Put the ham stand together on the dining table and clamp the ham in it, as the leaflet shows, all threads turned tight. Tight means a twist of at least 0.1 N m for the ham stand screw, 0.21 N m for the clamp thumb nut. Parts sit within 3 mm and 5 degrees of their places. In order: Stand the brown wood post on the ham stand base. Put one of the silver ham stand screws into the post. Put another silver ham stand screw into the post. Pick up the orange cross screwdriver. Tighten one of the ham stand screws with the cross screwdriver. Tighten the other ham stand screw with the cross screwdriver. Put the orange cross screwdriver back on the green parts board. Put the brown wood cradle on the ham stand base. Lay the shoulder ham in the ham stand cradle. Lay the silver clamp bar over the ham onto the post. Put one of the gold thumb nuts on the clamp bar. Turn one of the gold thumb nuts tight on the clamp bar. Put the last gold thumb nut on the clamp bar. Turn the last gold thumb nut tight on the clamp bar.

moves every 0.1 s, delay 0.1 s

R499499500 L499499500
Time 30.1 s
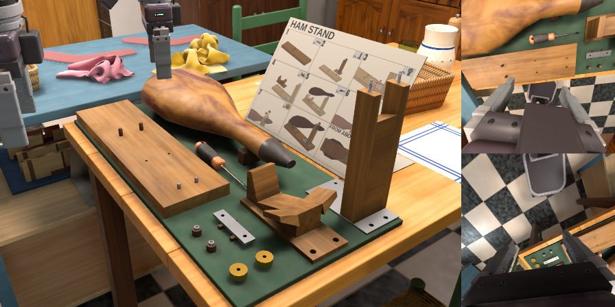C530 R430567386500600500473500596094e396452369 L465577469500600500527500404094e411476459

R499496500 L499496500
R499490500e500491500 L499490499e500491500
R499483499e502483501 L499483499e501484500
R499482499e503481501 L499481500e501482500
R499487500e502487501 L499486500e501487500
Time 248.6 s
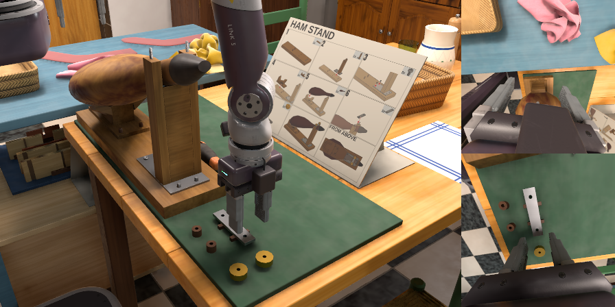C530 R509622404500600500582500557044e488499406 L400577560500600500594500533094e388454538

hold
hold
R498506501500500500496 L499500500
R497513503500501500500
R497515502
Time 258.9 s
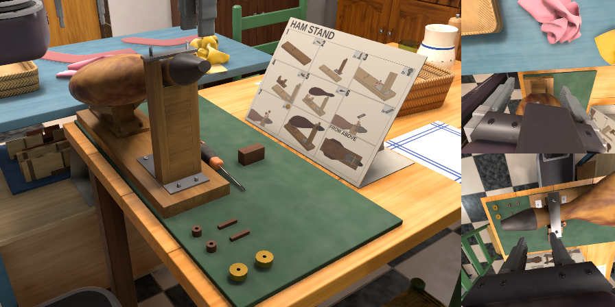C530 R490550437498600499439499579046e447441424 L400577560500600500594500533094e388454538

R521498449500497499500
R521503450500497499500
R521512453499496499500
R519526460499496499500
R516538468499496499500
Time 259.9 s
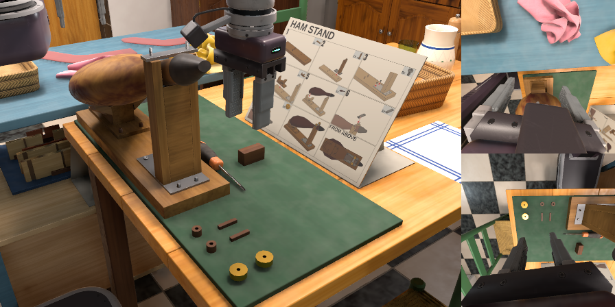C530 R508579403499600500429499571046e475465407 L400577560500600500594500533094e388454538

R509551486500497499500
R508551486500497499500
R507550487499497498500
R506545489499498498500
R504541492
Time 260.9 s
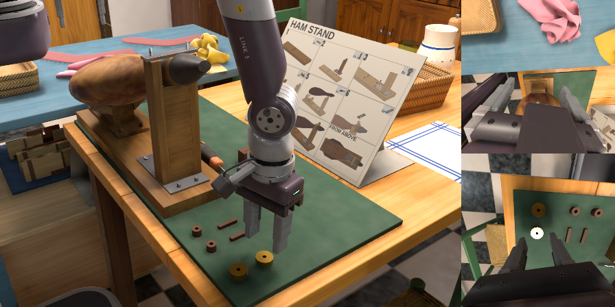C530 R515625393499600500425499566046e488505399 L400577560500600500594500533094e387454538

R499502500
hold
hold
hold
R498506499
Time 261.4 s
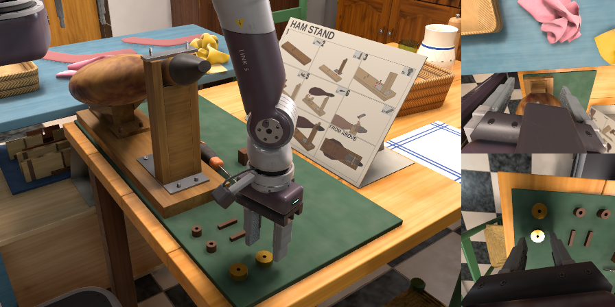C530 R515627393500600500425500566046e488506399 L400577560500600500594500533094e388454538

R497512498
R497514498
R499511499
R499506500
R499501500
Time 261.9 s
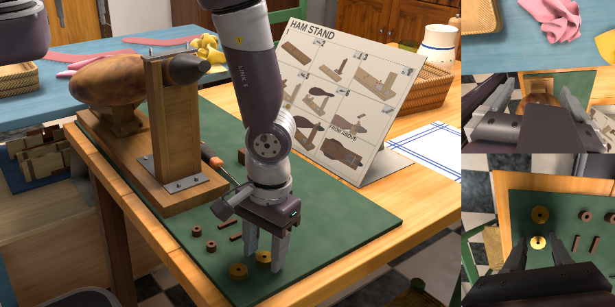C530 R515633392499600500425499566046e488512398 L400577560500600500594500533094e388454538

hold
R499499500500500500460
R499499500500500500460
R499499500500500500471
hold
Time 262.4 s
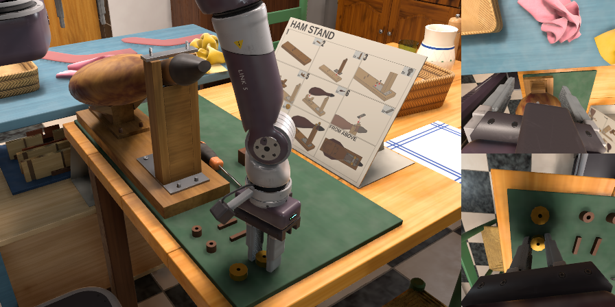C530 R515633392499600500425500566028e488512398 L400577560500600500594500533094e388454538

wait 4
R499486501
R499471501
R498461502
R497457504
R496453507
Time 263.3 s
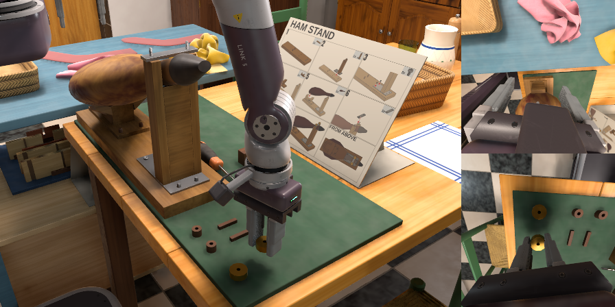C530 R515620393500600500425500566027e487497399 L400577560500600500594500533094e388454538

R495450510
R495448513
R495448515
R495448515
R495447515
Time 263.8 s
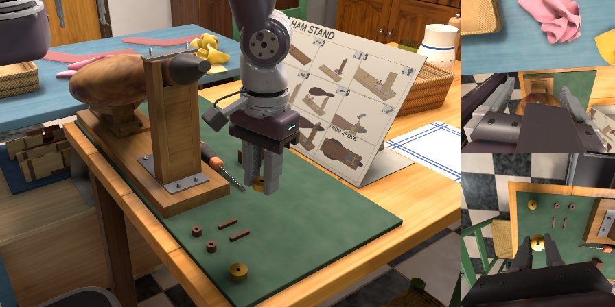C530 R512591400500600500425500566027e479472405 L400577560500600500594500533094e388454538

R495447515
R495448515
R495448514
R495447515
R492450519
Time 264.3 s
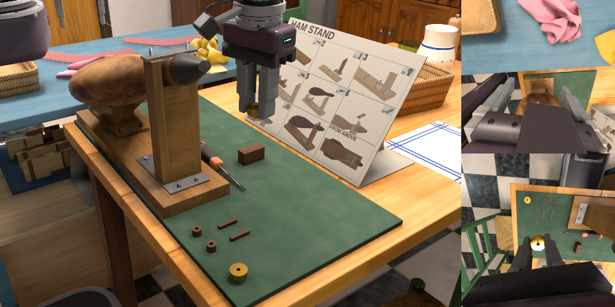C530 R510565407500600500425500566027e465452411 L400577560500600500594500533094e388454538

R488454524
R483463531
R477474538500500501500
R473486543
R470495545
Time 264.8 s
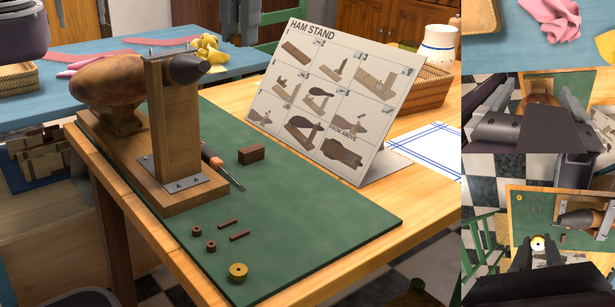C530 R501546424500600499425501566027e450441420 L400577560500600500594500533094e388454538

R469499545
R470500544
R473501539
R477503533
R482504526
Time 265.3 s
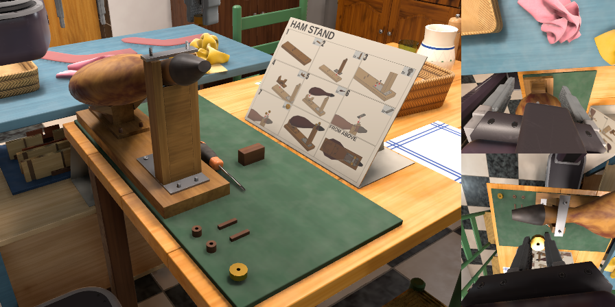C530 R485547448500600499425501566027e442439428 L400577560500600500594500533094e388454538

R486505519501500500500
R492503510
hold
hold
R499499499
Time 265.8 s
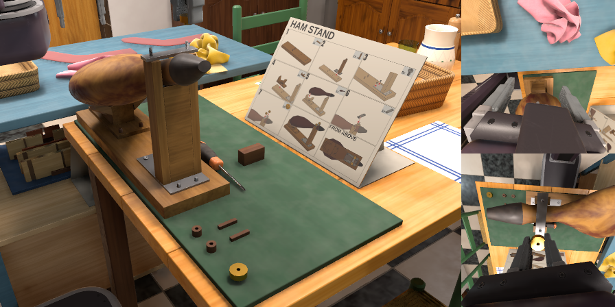C530 R481548453500600500425500566027e442439430 L400577560500600500594500533094e388454538

R498500500
R497506501
R495512501
R496513500
R498510499
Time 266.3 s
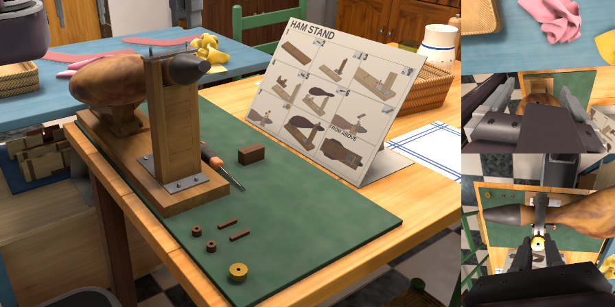C530 R480553454500600499425500566027e443441432 L400577560500600500594500533094e388454538

R499505499
R499501499
hold
hold
hold
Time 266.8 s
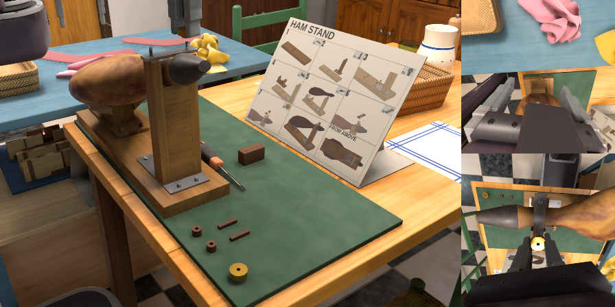C530 R480554454500600500425500566027e444442432 L400577560500600500594500533094e388454538

R500501499
R500503499
R500504499
R500504499
R499505499
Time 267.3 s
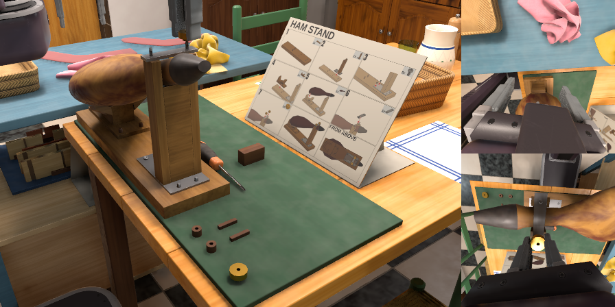C530 R480556454500600499425500566027e446443433 L400577560500600500594500533094e388454538

R499505499
R499504499
R499504499
R499504499
R499499499
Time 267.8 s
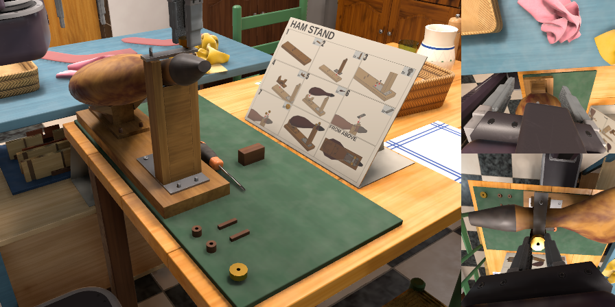C530 R480558454500600500425500566027e447444434 L400577560500600500594500533094e388454538

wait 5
R499500499
R499501499
hold
hold
R499501499500522500500
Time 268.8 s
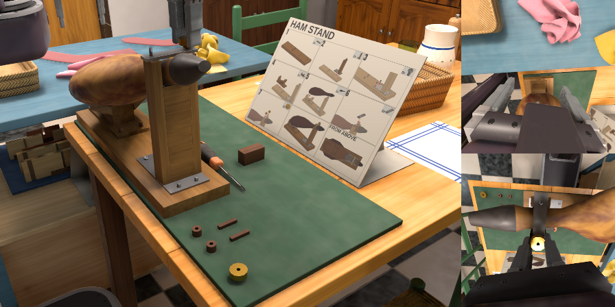C530 R480558454500600500425500566027e447444434 L400577560500600500594500533094e388454538

R499501499500545500500
R499501499500553500500
R499501499500553500500
R499501499500554499500
R499501499500554499500
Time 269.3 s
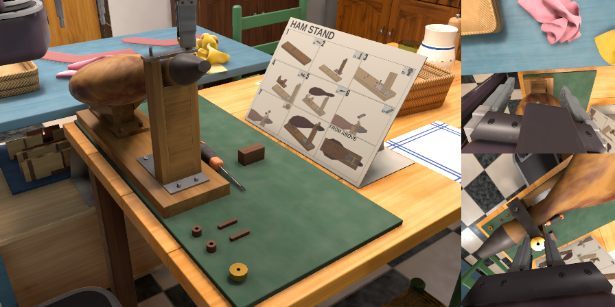C530 R480559454499600500497500600027e447444434 L400577560500600500594500533094e388454538

R499501499500553500500
R499501499500554500500
R499501499499554500500
R499501499499553500500
R499501499500553500500
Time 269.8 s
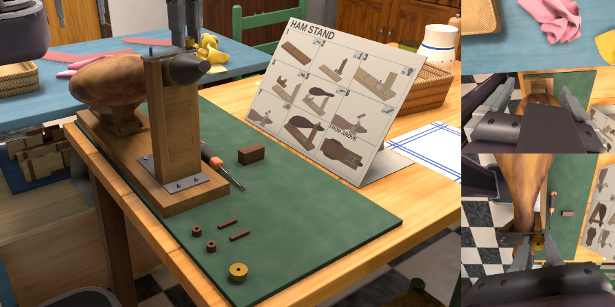C530 R480559454500600500588500548027e447444434 L400577560500600500594500533094e388454538

R499501499500554500500
R499501499499554500500
R499501499500554500500
R499501499500554500500
R499501499500550500500
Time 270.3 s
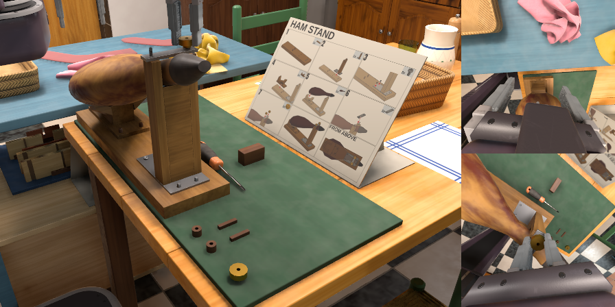C530 R480559454500600501592500460027e447444434 L400577560500600500594500533094e388454538

R499501499500531500500
hold
R499500499500502500500
hold
R499501499500500500511
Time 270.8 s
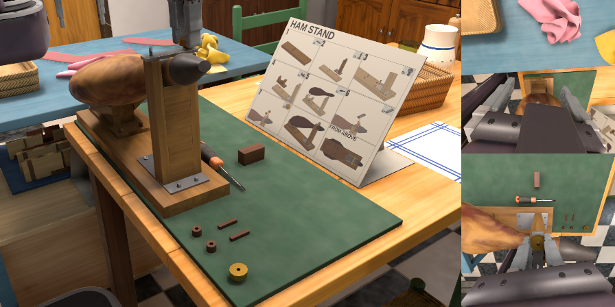C530 R480559454500600501571500429027e447444434 L400577560500600500594500533094e388454538

hold
hold
hold
R500499499500496500500
R500499499500476500500
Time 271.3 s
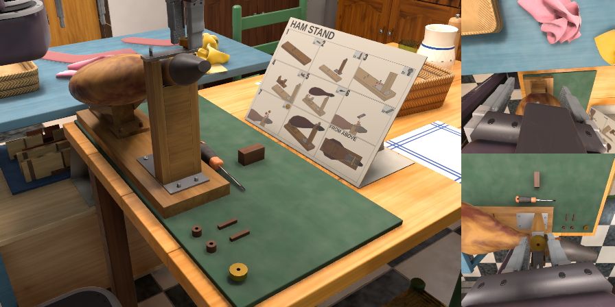C530 R480559454500600500572500431038e447444434 L400577560500600500594500533094e388454538

R499499499500454500500
R499499499500443500500
R499499499500441500500
R499499499500441501500
R499500499500441501500
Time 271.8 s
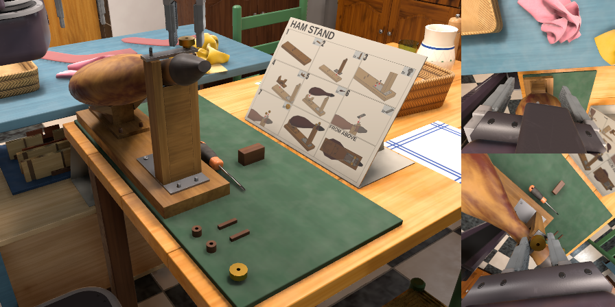C530 R480559454500600500599500513038e447444434 L400577560500600500594500533094e388454538

R500500499501441500500
R499499499501442500500
R499499499500442500500
R499499499500441500500
R499500499500441501500
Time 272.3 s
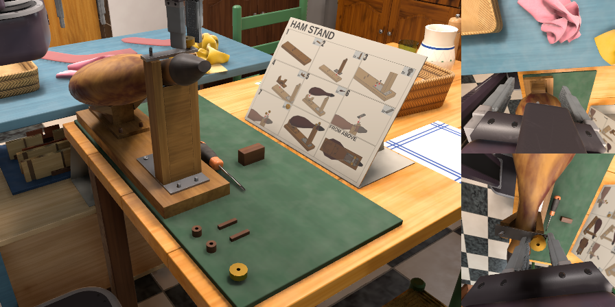C530 R480559454500600500532500595038e447444434 L400577560500600500594500533094e388454538

R500500499500441501500
R500499499500441500500
R499499499500441500500
R499499499500441500500
R499499499500442500500
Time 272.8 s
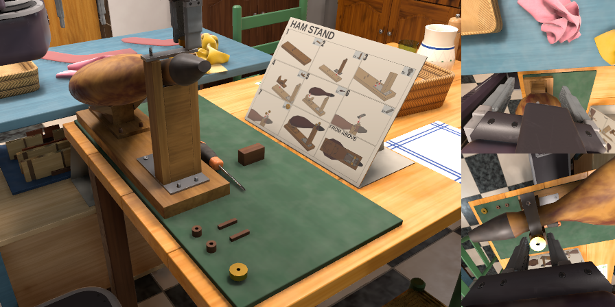C530 R480559454500600500422500562038e447444434 L400577560500600500594500533094e388454538

R499500499500441500500
R500500499500441500500
R500499499500441501500
R499499498500441501500
R499499499501441500500
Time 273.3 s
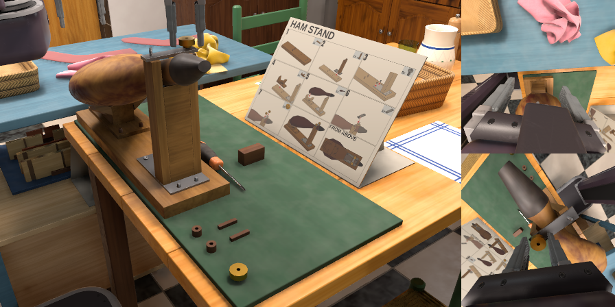C530 R480559454500600499410499457038e448444434 L400577560500600500594500533094e388454538

R499499499501441500500
R499499499500441500500
R500500499500441500500
R500500499501442500500
R499499499501446500500
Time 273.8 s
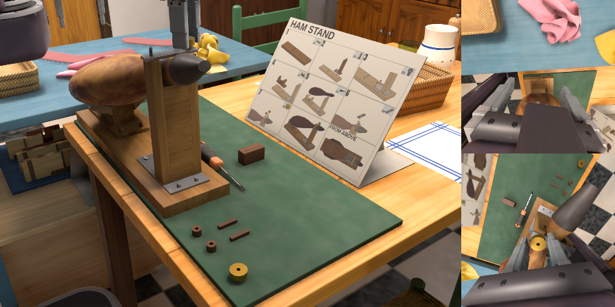C530 R480559454500600500499500400038e448444434 L400577560500600500594500533094e388454538

R499499499500466500500
R499499499500488500462
hold
hold
hold
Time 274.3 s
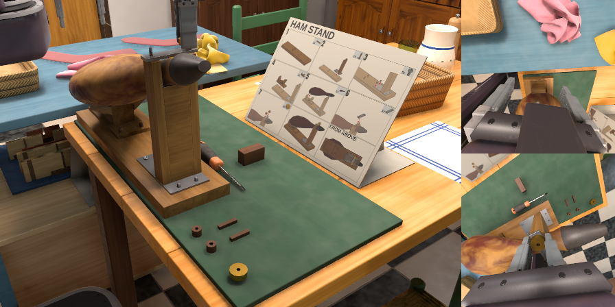C530 R480559454500600500529500404029e448444434 L400577560500600500594500533094e388454538

hold
hold
R499499499500504500500
R499499499500525500500
R499499499500547499500
R499499499500557499500
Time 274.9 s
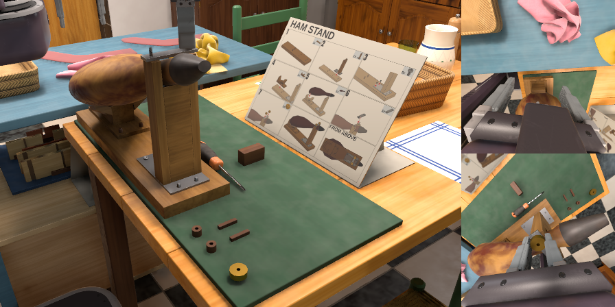C530 R480559454500600500492500400029e447444434 L400577560500600500594500533094e388454538

R499499499500559500500
R499499499500559500500
R499499499500559500500
R499499499500559500500
R499499499499559500500
